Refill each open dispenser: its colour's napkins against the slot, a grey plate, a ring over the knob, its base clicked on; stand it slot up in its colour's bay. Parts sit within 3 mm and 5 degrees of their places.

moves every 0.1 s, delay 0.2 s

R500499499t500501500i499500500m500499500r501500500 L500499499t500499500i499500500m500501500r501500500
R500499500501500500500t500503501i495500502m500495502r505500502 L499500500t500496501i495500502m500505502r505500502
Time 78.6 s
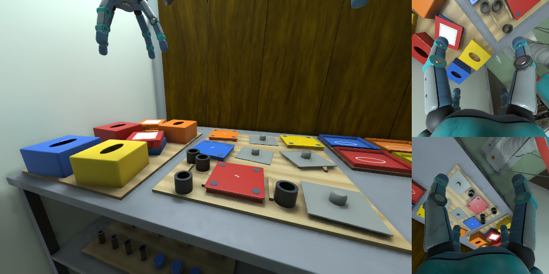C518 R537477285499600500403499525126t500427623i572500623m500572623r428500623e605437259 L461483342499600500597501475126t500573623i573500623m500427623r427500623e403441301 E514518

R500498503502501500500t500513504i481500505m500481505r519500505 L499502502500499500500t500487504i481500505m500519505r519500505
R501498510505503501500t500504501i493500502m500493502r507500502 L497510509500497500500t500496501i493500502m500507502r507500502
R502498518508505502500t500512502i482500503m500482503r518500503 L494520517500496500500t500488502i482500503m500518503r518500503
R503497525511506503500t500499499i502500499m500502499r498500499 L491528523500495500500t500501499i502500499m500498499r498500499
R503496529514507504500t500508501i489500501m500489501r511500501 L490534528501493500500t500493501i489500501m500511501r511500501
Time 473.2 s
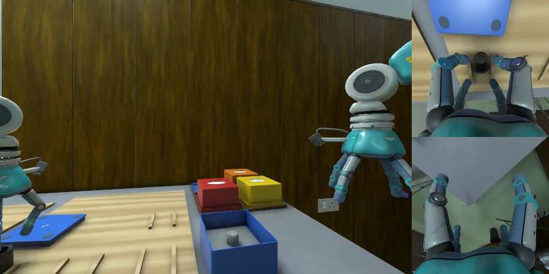C500 R581529327499600500598501519126t500427623i572500623m500572624r427500623e616445271 L408546318500600500563500578056t500535623i535500623m500465623r466500623e373456266 E500500

L500507500501500500500
L500510500
L500511499
L500510499
L500506499
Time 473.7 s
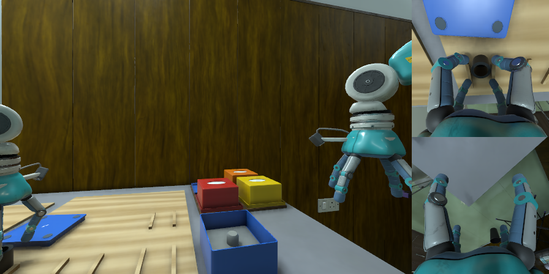C500 R581529327499600500598501519126t500427623i572500623m500572624r427500623e616445271 L408550319500600501563500578056t500535623i535500623m500465623r466500623e373457267 E500500

L500503500
hold
hold
Lt500496500i496500500m500504500r505500500
Lt500488500i488500500m500512500r512500500
Li488500500m500512500r512500500
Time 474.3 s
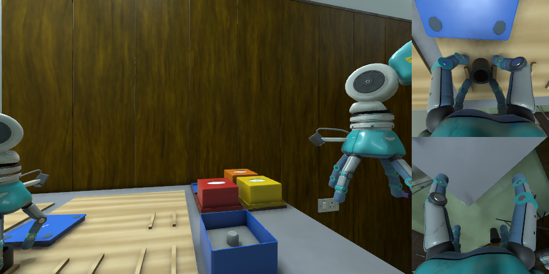C500 R581529327499600500598501519126t500427623i572500623m500572624r427500623e616445271 L408553319500600501563500578056t500535623i535500623m500465623r466500623e374459269 E500500

Lt500488500i488500500m500512500r512500500
Lt500497499i495500498m500505498r506500498
Lt500492496i487500494m500513494r514500494
Lt500486492i479500489m500522488r522500488
Lt500484492i477500488m500524488r524500487
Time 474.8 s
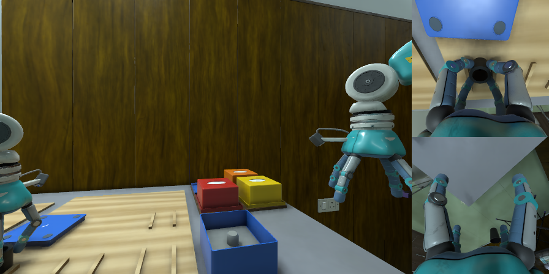C500 R581529327499600500598501519126t500427623i572500623m500572624r427500623e616445271 L408553319500600501563500578034t500523623i524500623m500476623r477500624e374459269 E500500

Lt500490495i485500493m500516493r517500492
Lt500490496i485500494r516500493
hold
hold
L500494499
L501488499
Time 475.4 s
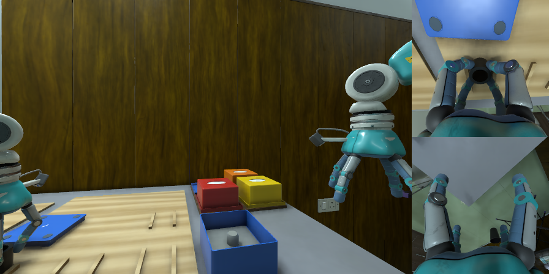C500 R581529327499600500598501519126t500427623i572500623m500572624r427500623e616445271 L408553319500600501563500578032t500522622i523500622m500477622r478500623e374459269 E500500

L504478499500501500500
L509469499500502500500e502486495
L521469501500504500500e508485501
L533475502500506500500e515487510
L544484503499508500500
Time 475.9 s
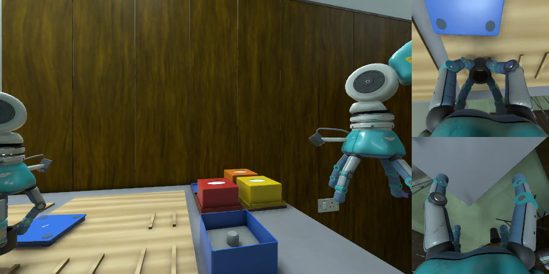C500 R581529327499600500598501519126t500427623i572500623m500572624r427500623e616445271 L411543319500600501564499577032t500522622i523500622m500477622r478500623e374455267 E500500

L550490504500510500500
L551493504500510500500
L552493504500510500500
L551494504500509500500e535496523
L552494504500509499500e537497521
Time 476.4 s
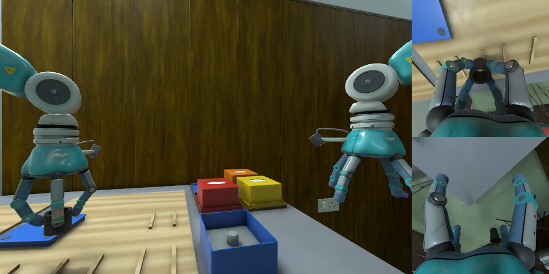C500 R581529327499600500598501519126t500427623i572500623m500572624r427500623e616445271 L436537321500600500576500565032t500522622i523500622m500477622r478500623e386451276 E500500

L552493503500510499500e537500519
L551494503500510500500e538502518
L551493504500510500500e540502516
L551493504500510500500
L551493504500510500500
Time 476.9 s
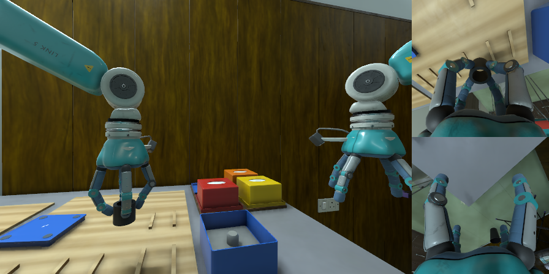C500 R581529327499600500598501519126t500427623i572500623m500572624r427500623e616445271 L465534324500600500587500549032t500522622i523500622m500477622r478500623e406450288 E500500

L551494504500510499500
L551494503501510499500
L551495503501509500500
L550499504500509500500
L546505504500509500500
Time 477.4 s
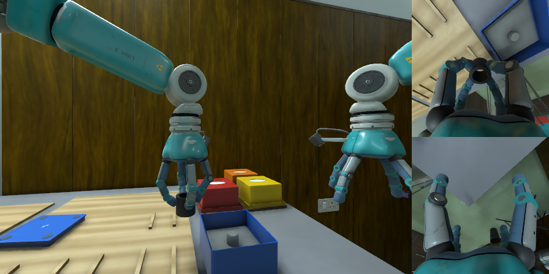C500 R581529327499600500598501519126t500427623i572500623m500572624r427500623e616445271 L493531326500600500595500532032t500522622i523500622m500477622r478500623e430454294 E500500

L536512503500507500500
L524516501501504499500
L512513500501502499500
L503508500
L500503500
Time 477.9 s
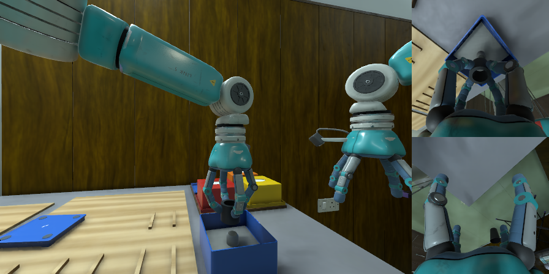C500 R581529327499600500598501519126t500427623i572500623m500572624r427500623e616445271 L513537328500600500598500520032t500522622i523500622m500477622r478500623e451464294 E500500

hold
hold
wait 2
L500501499
L500503499
L500507499500500499500
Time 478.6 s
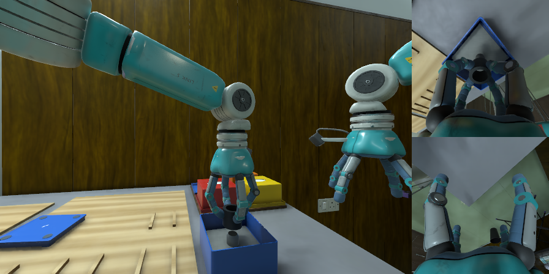C500 R581529327499600500598501519126t500427623i572500623m500572624r427500623e616445271 L513539328500600500598500520032t500522622i523500622m500477622r478500623e452465294 E500500

L500510500
L500511500501500499500
L500509499
L500508499
L500508499
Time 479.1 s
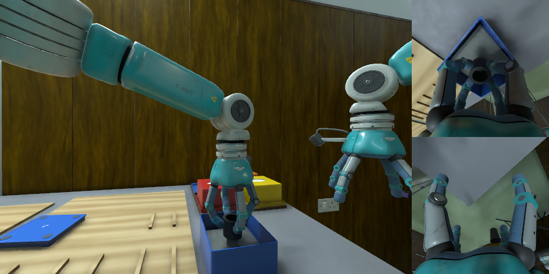C500 R581529327499600500598501519126t500427623i572500623m500572623r427500623e616445271 L513545328502600500598498520032t500522622i523500622m500477622r478500623e452469295 E500500

L500506500
L500503500
Li485501494m501515494r516501493
Li485501493m501515494r516501493
Li485501493m501515494r516501493
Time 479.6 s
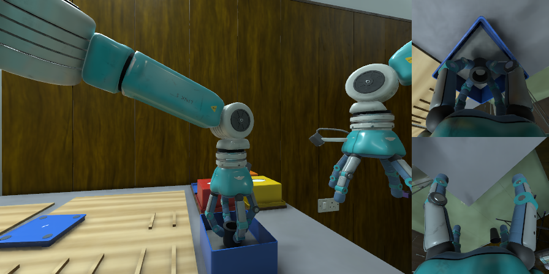C500 R581529327499600500598501519126t500427623i572500623m500572624r427500623e616445271 L513548329502600500598498520032t500522622i523500622m500477622r478500623e452471295 E500500

Li484501494m501515494r516501493
Li485501494m501515494r516501493
Li485501494m501515494r516501493
Lt500492497i488501496m501512496r512501495
Lt500497499i496500499m500504499r504500499
Lt500501500i501500500m500499500r499500500
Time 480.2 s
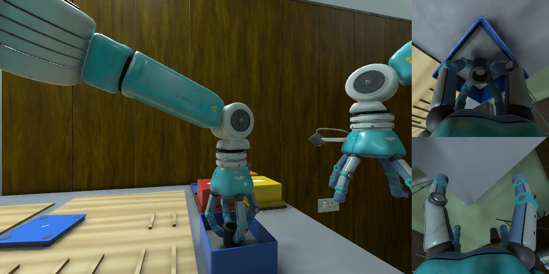C500 R581529327499600500598501519126t500427623i572500623m500572624r427500623e616445271 L513548329502600500598498520032t500522622i523500622m500477622r478500623e452471295 E500500

Lt500502500i502500500m500498500r498500500
Lt500503500i503500500m500497500r497500500
Lt500504500i504500500m500496500r496500500
L499498499t500506500i506500500m500494500r493500500
L499495499
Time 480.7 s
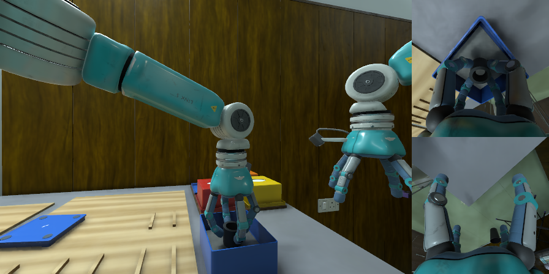C500 R581529327499600500598501519126t500427623i572500623m500572624r427500623e616445271 L513548329502600500598498520037t500525623i525500623m500474623r475500623e452471295 E500500

L500489499t500504500i504500500m500496500
L499477499t500510500i511500500m500489500r489500500
L496467499t500518500i518500500m500482500r482500500e497477497
L488466500500501500500t500524500i525500500m500475500r475500500e488475497
L478472502t500527500i528500500m500472500r472500500e478481500
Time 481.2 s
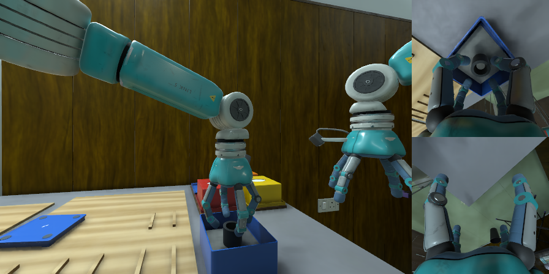C500 R581529327499600500598501519126t500427623i572500623m500572624r427500623e616445271 L513541329502600501598498520056t500535623i535500623m500465623r465500623e451468295 E500500

L465484505500501500500t500526501i528500500m500472500r473500500
L455495507500502500500t500517500r481500499
L450502507500502501500t500509499i510500499
L449503507500502501500
L449504507
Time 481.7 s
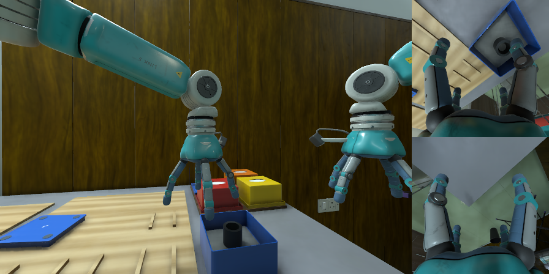C500 R581529327499600500598501519126t500427623i572500623m500572624r427500623e616445271 L495532331502600501599498517126t500571624i572500624m500428624r429500623e437458295 E500500

L448504508500502500500
L449504508
L449504507500502501500
L449504507500502501500e467501490
L449504508500502501500e471501490
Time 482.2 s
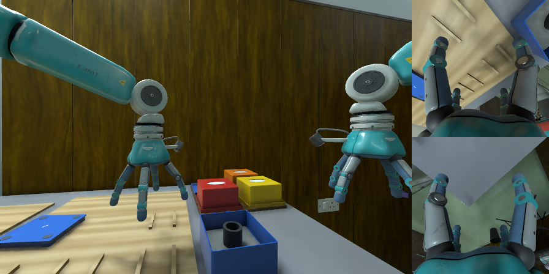C500 R581529327499600500598501519126t500427623i572500623m500572624r427500623e616445271 L467535336501600501599499514126t500573623i573500623m500427623r427500623e414458293 E500500

L450503508
L450503508500502500500
L449504507500502500500
L449504507500502501500
L449504508500502501500
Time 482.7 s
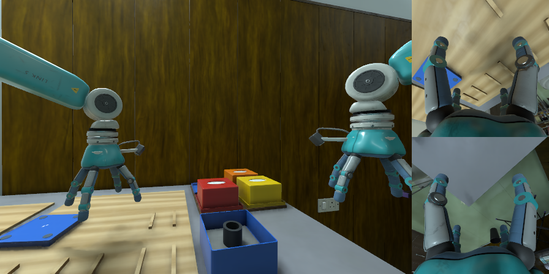C500 R581529327499600500598501519126t500427623i572500623m500572624r427500623e616445271 L439538340501600500600499510126t500573623i573500623m500427623r427500623e397459288 E500500

L450504508
L450508507500501500500
L453513507500502500500e488509493
L462518506
L473520504
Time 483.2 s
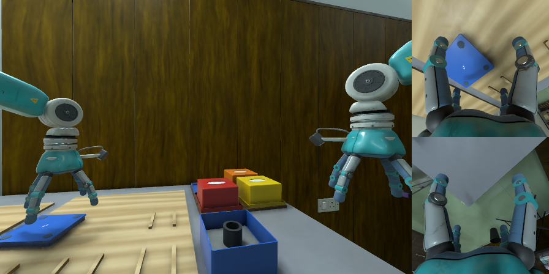C500 R581529327499600500598501519126t500427623i572500623m500572624r427500623e616445271 L411542345500600500600500507126t500573623i573500623m500427623r427500623e385465282 E500500

L486516501500501501500
L495509500
hold
hold
hold
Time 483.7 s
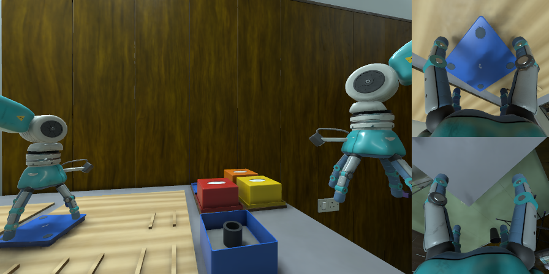C500 R581529327499600500598501519126t500427623i572500623m500572624r427500623e616445271 L401551346499600500600501505126t500573623i573500623m500427623r427500623e383470281 E500500

L501501500
L501503500501500500500
L500506500
L500509500
L500511500
L500509500
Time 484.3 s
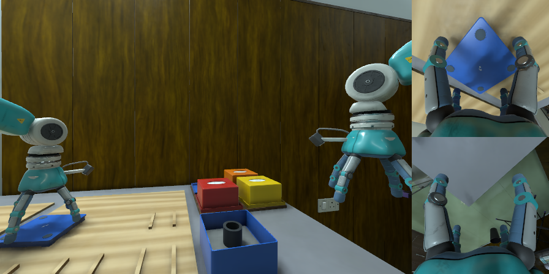C500 R581529327499600500598501519126t500427623i572500623m500572624r427500623e616445271 L401553347499600500600501505126t500573623i573500623m500427623r427500623e383471282 E500500

L500506499
L500503499
hold
hold
Lt500495501i496500500m500505500r504500500
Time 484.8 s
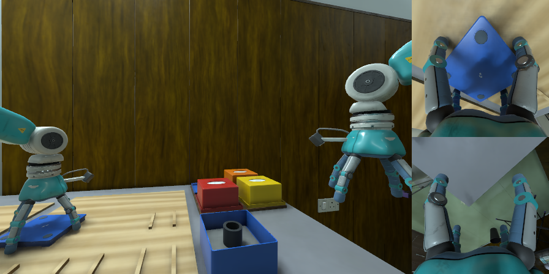C500 R581529327499600500598501519126t500427623i572500623m500572624r427500623e616445271 L401558347499600500600501505126t500573623i573500623m500427623r427500623e384474283 E500500

Lt500487501i488500500m500513500r512500500
Lt500487500i488500500r512500500
Li491500500m500509499r510500500
Lt500499502i497500502m500505503r504500502
Lt500494504i489500504m500515505r512500504
Lt500488504i481500504m500523505r520500504
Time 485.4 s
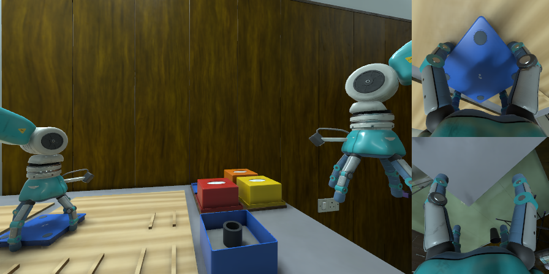C500 R581529327499600500598501519126t500427623i572500623m500572624r427500623e616445271 L401558347499600500600501505115t500564623i562500623m500435623r437500623e384474283 E500500

Lt500486502r519500503
Lt500486502i483500502m500521503
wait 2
L500494499
L502488499501500500500
L509476499501503500500
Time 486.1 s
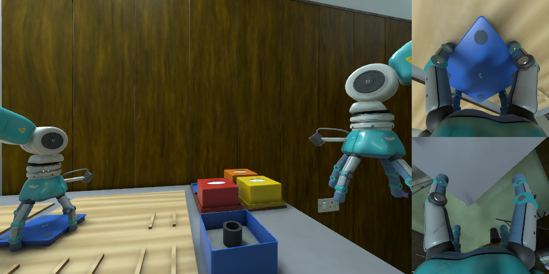C500 R581529327499600500598501519126t500427623i572500623m500572624r427500623e616445271 L401558347499600500600501505115t500565624i561500625m500436625r437500624e384474283 E500500

L517468497500507500500
L529472495500512500500
L540481494500516500500
L547487494500518500500
L548490494500519500500e518491510
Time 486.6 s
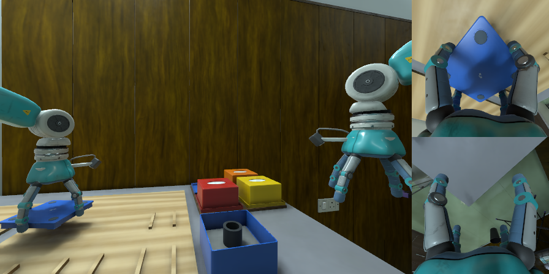C500 R581529327499600500598501519126t500427623i572500623m500572624r427500623e616445271 L411546346500600501600501491116t500565624i561500625m500436625r437500624e386467283 E500500

L548491493500519499500
L548491493499519499500
L548492493499519500500
L548492494500519500500
L548491494501519500500
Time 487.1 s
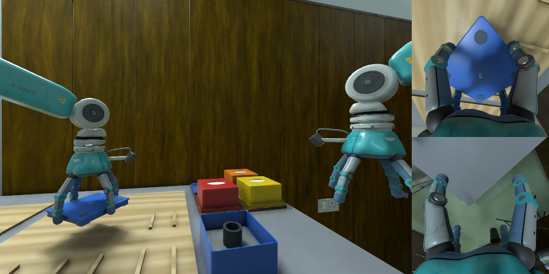C500 R581529327499600500598501519126t500427623i572500623m500572624r427500623e616445271 L435542343501600500592500460116t500565624i561500625m500436625r437500624e394464287 E500500

L547491493500519499500
L547491493500519499500
L548491494500519500500e533497509
L548491494500519500500i484501502m500522503r519501503
L548491493500519500500
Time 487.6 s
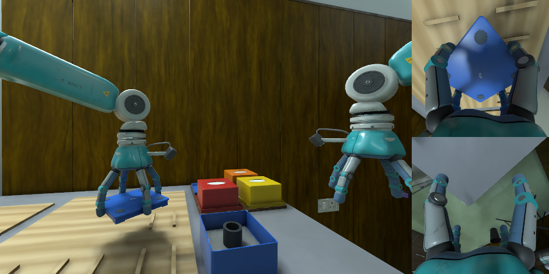C500 R581529327499600500598501519126t500427623i572500623m500572624r427500623e616445271 L464538340501600500568499427116t500565624i561500625m500436625r437500624e412463294 E500500

L547492493500519499500
L548492494501519499500
L547495494501519500500
L545500493500518500500
L535510495500514499500t500486502i485501502r519501502
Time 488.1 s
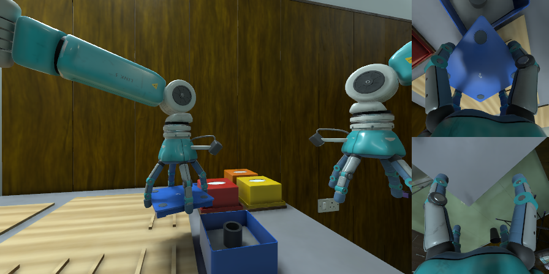C500 R581529327499600500598501519126t500427623i572500623m500572624r427500623e616445271 L488534337502600500541499409115t500565624i561500625m500436625r437500625e428465297 E500500

L524517496501510499500
L512515498
L504508499500501500500i484501501r518501502
L501503499i484501501r518501502
Li484501501r518501502
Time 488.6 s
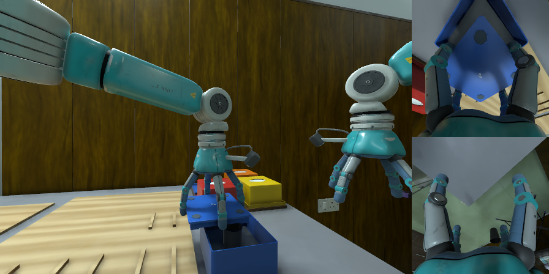C500 R581529327499600500598501519126t500427623i572500623m500572624r427500623e616445271 L504540335502600500519499402115t500565624i561500625m500436625r438500625e443471297 E500500

Li485501502r518501502
Li485501502r518501502
Li485501502r518501502
Li484501502r518501502
Li484501502r518501502
Li484501502r518501502
Li484502502r518502502
L502498498501500501500i484502502r518502502
L504498496501500502500i485502502r518502502
L509499492502501504500i485502502r518502502
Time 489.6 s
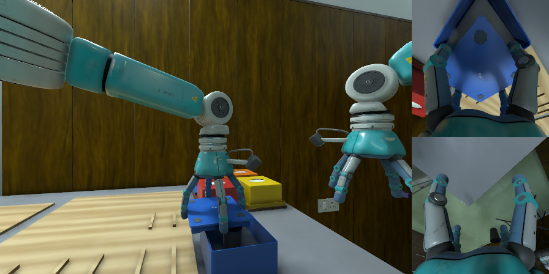C500 R581529327499600500598501519126t500427623i572500623m500572624r427500623e616445271 L505541335501600500519499402115t500565624i561500625m500436625r438500625e444472297 E500500

L513500489504501506500i485502502m500523503r518502502
L515501488504500506500i485502502r518502502
L515501488504500506500i485502502r518502502
L511502491i485502502r518502502
L506502495501500502500i485502502r518502502
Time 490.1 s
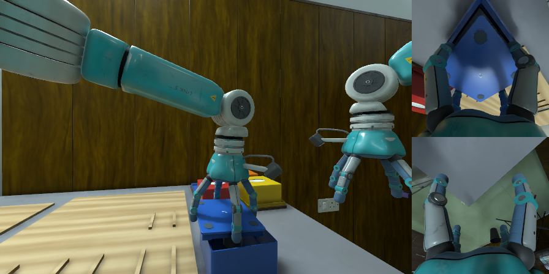C500 R581529327499600500598501519126t500427623i572500623m500572624r427500623e616445271 L511542330492600506518507402115t500565624i561500625m500436625r438500625e453470295 E500500

L502501497i485502502r518502502
L502501497i485502502r518502502
L503501497i485502502r518502502
L503501497i485502502r518502502
L503501497i485502502r517502502
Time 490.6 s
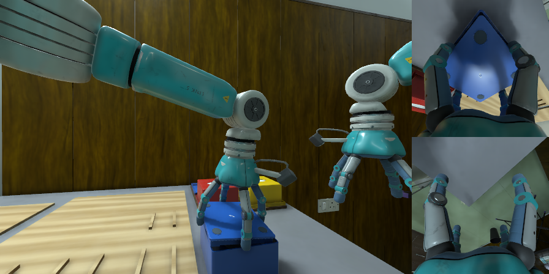C500 R581529327499600500598501519126t500427623i572500623m500572624r427500623e616445271 L513542329490599506518508402115t500565624i561500625m500436625r438500625e455471294 E500500

L503501496i485502502r517502502
L503501496i485502502r517502502
L503501497i485502502r517502502
L502501497i485502502r517502502
L502502497i485502502r517502502
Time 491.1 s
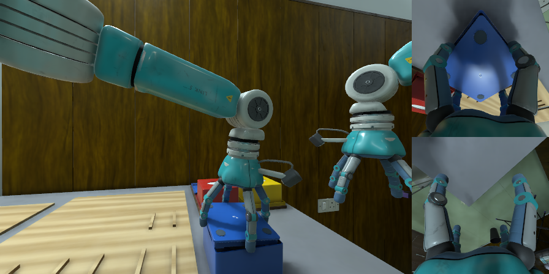C500 R581529327499600500598501519126t500427623i572500623m500572624r427500623e616445271 L515542328490599506518508402115t500565624i561500625m500436625r438500625e456471294 E500500

L502503497i485502502r517502502
L502503497i485502502r517502502
L502504497i485502502r517502502
L502505497i485502502r517502502
L501505498499500500500i485502502r517502502
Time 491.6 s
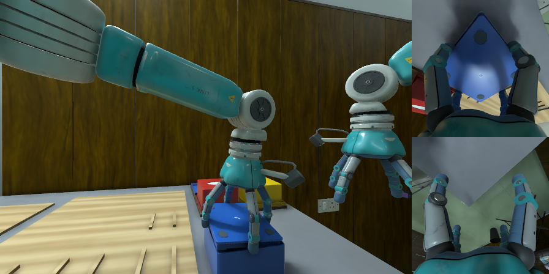C500 R581529327499600500598501519126t500427623i572500623m500572624r427500623e616445271 L516543327491599507518508402115t500565624i561500625m500436625r437500625e457471294 E500500

L499504498498500499500t500485503i484503502r517503502
L499503498498500497500i485503502r517503502
L499504499497500497500i484503502m501523503r517503502
Lt500485502i485503502m501523503r517503502
Li485503502m501523503r517503502
